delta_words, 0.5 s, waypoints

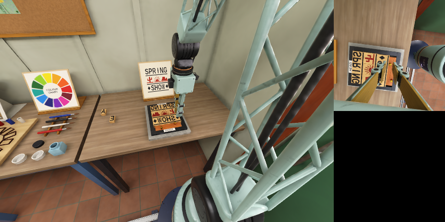R 66 446 477, -1 100 1, 21 1 -98, 25. Base. Head -29 43. Camera 584, 0 68 73, 100 0 0

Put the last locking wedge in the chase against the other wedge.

R right 84 up 27 away 48 tipaway 0 B500500500 E501500
